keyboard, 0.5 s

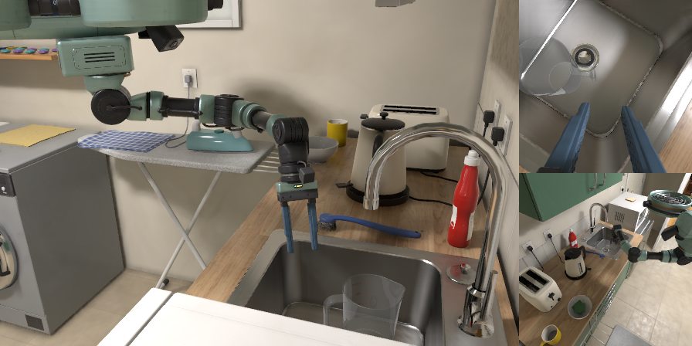R 81 482 797, 9 94 -33, -99 4 -14, 40. Camera 1447, -1 37 93, 100 2 0

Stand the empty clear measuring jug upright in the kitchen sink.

> a1 r3 w1
